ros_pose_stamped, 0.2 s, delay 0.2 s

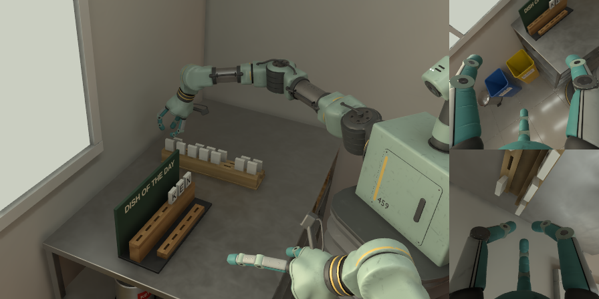R 347 -810 161, 25 -29 -92, 76 65 0, 32, tips 0 -24 147, 20 12 147, -21 12 147. L 490 69 363, 30 -70 -64, -90 -44 5, 142, tips 0 82 147, 71 -41 147, -71 -41 147. Base. Camera 840 519 991, -40 -74 -54, -89 44 6
right_pose: {position: {x: 0.3466, y: -0.8097, z: 0.1612}, orientation: {x: 0.410, y: 0.891, z: -0.079, w: 0.178}}
right_gripper: {position: 0.0318}
right_thumb: {thumb_x: 0.0000, thumb_y: -0.0243, thumb_z: 0.1466}
right_index: {index_x: 0.0203, index_y: 0.0118, index_z: 0.1469}
right_middle: {middle_x: -0.0207, middle_y: 0.0118, middle_z: 0.1468}
left_pose: {position: {x: 0.4901, y: 0.0693, z: 0.3634}, orientation: {x: 0.774, y: -0.473, z: 0.345, w: 0.242}}
left_gripper: {position: 0.1421}
left_thumb: {thumb_x: 0.0000, thumb_y: 0.0820, thumb_z: 0.1466}
left_index: {index_x: 0.0711, index_y: -0.0410, index_z: 0.1465}
left_middle: {middle_x: -0.0711, middle_y: -0.0411, middle_z: 0.1465}
base: {forward: 0.0000, left: 0.0000, turn_left: 0.000}

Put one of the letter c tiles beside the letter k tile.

right_pose: {position: {x: 0.3413, y: -0.8280, z: 0.1259}, orientation: {x: 0.405, y: 0.893, z: -0.080, w: 0.180}}
right_gripper: {position: 0.0319}
right_thumb: {thumb_x: 0.0000, thumb_y: -0.0237, thumb_z: 0.1467}
right_index: {index_x: 0.0207, index_y: 0.0119, index_z: 0.1470}
right_middle: {middle_x: -0.0208, middle_y: 0.0118, middle_z: 0.1467}
left_pose: {position: {x: 0.4907, y: 0.0688, z: 0.3631}, orientation: {x: 0.774, y: -0.473, z: 0.345, w: 0.243}}
base: {forward: -0.0001, left: 0.0000, turn_left: 0.000}
